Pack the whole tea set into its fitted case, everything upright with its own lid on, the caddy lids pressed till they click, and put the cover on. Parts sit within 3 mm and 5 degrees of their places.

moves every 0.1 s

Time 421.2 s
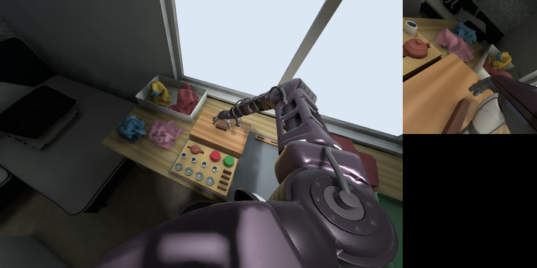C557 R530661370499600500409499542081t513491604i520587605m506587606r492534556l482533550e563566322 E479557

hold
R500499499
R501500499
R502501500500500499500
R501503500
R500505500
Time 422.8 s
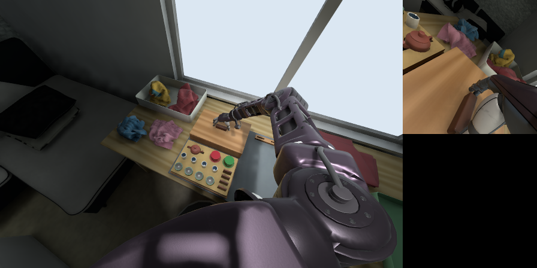C557 R531667371500600500409500542081t513491604i520587605m506587606r492534556l482533550e562572321 E479557

hold
Rt500507501i500493501m500497500
hold
Rt500507500i500494500m500497499
Rt499504500i500496500m500496500
Rt499504500i500496500m500496500
Rt500499500i499500500m500495500
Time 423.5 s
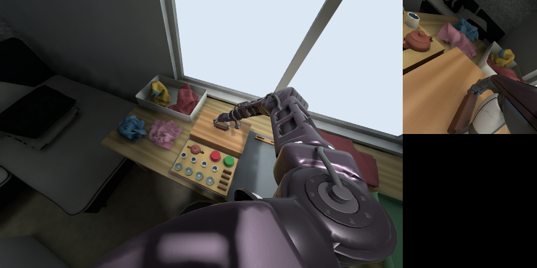C557 R531667371500600500409500542069t513499604i520580605m506582606r492534556l482533550e562572321 E479557

Rt500499500m500496500
Ri500501500m500496500
Rt500502500i500499500m499500500
Rt500513501i500494501m500495500r500500499l500500499
Rt501524500i500489501m500490499r500500497l500500498
Rt501530498i499486500m500486498l501500498
Rt501528498i499486500m500486498l501500498e503503498
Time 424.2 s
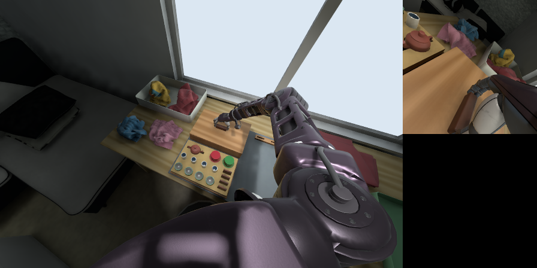C557 R531667371500600500409500542065t513501605i520578606m506578605r492534553l482533548e562572321 E479557

Rt501528498i499485500m499485498r500500498l501501498e506505495
Rr500500498e509508494
Rr500500498l500500498e509509493
Rr500500498l500500498e509509493
Re508510492
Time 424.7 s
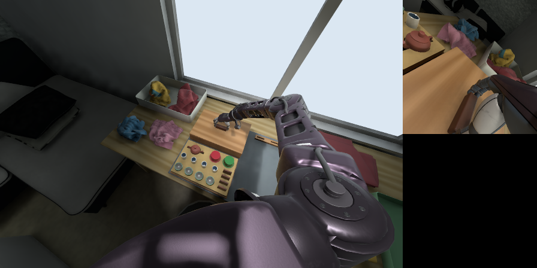C557 R531667371500600500409500542065t513501605i519578605m505578605r492534550l482534545e565575319 E479557

Rr500500498l500500498e508510492
Re507511492
Re507511492
Rr499501499l500501499e506512492
R499499499e505512491
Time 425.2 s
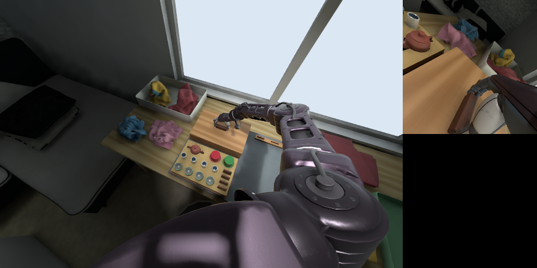C557 R531667371500600500409500542065t513501605i519578605m505578605r492534548l482534543e569580315 E479557

Re504513491
Re503513491
Rr500501499l500501499e502514490
Re501515490
Re500515490
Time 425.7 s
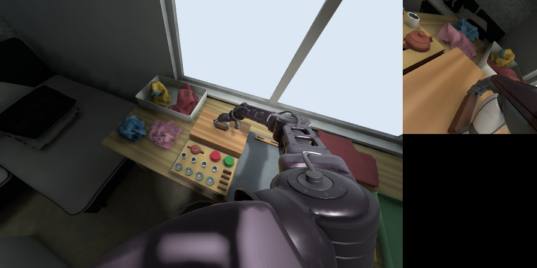C557 R531667371500600500409500542065t513501605i519578605m505578605r491536547l482535542e570587310 E479557

Re499515490
Re497516490
Re495517490
Re494517490
Re492517490
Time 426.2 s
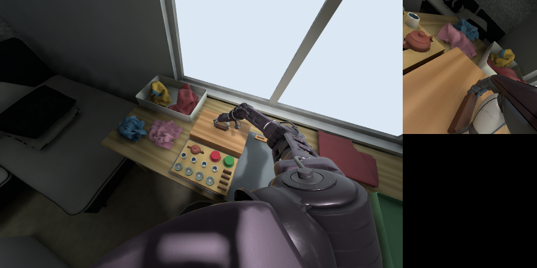C557 R531667371500600500409500542065t513501605i519578605m505578605r491536547l482535542e568595305 E479557

Re490517491
R499498499e491514492
R499495499e497507495
R499489499
R499479500
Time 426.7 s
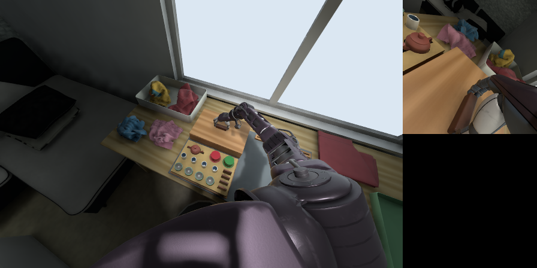C557 R531665370500600500409500542064t513501605i519578605m505578605r491536547l482535542e566600302 E479557

R499471499
R497461496
R496458491
R493459484
R489467476500499500500
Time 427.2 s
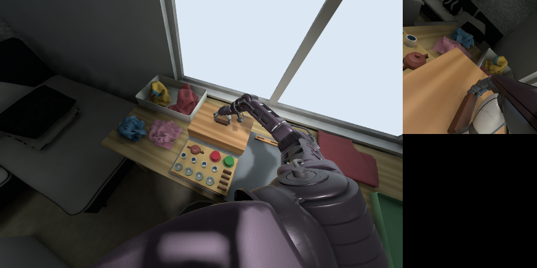C557 R529647367500600500409500542065t513501605i519578605m505578605r491536547l482535542e576595299 E479557

R485476468
R482485461
R479492456
R478495452
R477497452
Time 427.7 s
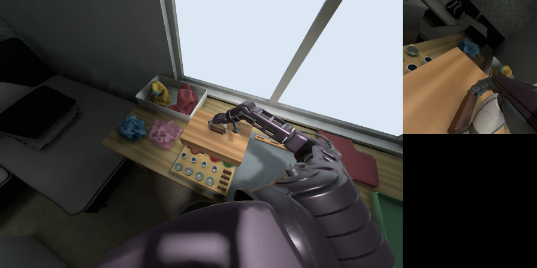C557 R520642347501600500409501541065t513501605i519578605m505578605r491536547l482535542e585593291 E479557

R477498451
R477498452e501517476
R478498453e493527470
R479499455e488532467
R481499460500499500500t500528498m501486499r500501500e486528469
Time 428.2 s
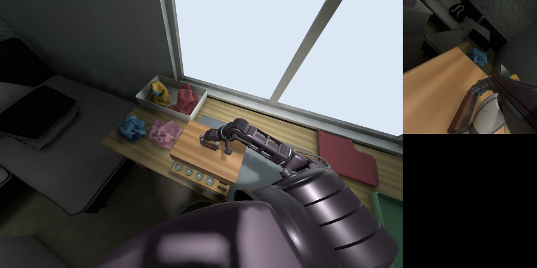C557 R509642325500600500409500541065t513501605i519578605m505578605r491536547l482535542e585602279 E479557

R484501468e485524471
R489505477e487518476
R493513485e490514480
R496520492e489513482
R498524497e487513482
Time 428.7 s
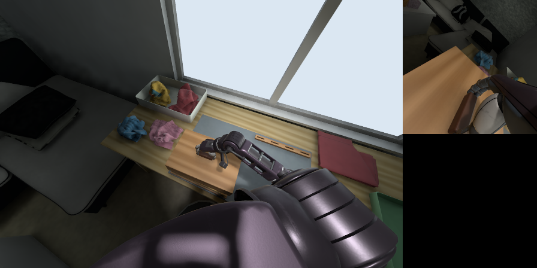C557 R505649316500600500409500541065t511501605i520578605m506578605r491536547l482535542e578612267 E479557

R498523499e486512483
R499517500t502528497e488509487
R499510499e492506491
hold
hold
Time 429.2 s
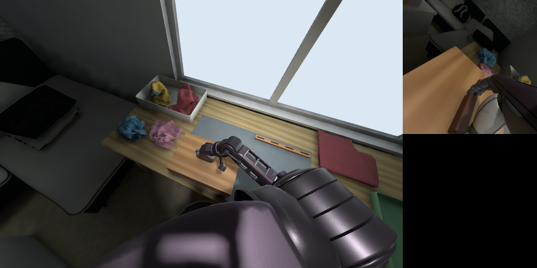C557 R506655316500600500409500541064t512501604i520578605m506578605r491536547l482535542e573616261 E479557

Rt503528498m499485498
hold
hold
hold
hold
R498498500
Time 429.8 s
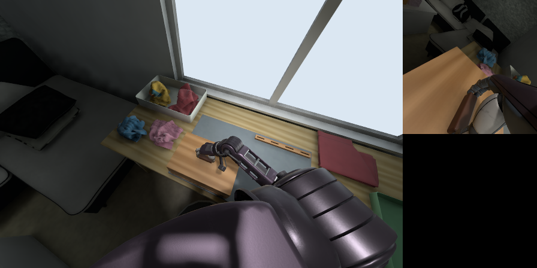C557 R505655316500600500409500541065t513501605i520578605m506578605r491536547l482535542e573616261 E479557

hold
hold
R499499500
hold
hold
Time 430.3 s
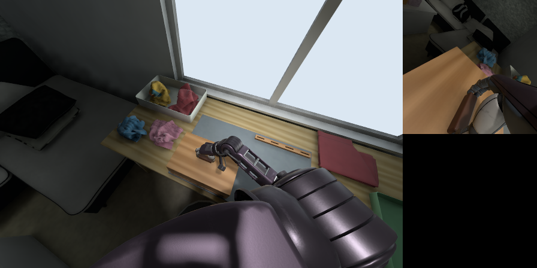C557 R505655316500600500409500541065t513501605i520578605m506578605r491536547l482535542e573616261 E479557

R499500500
R499501500500499500500
R499503500
R499503500
R499504499
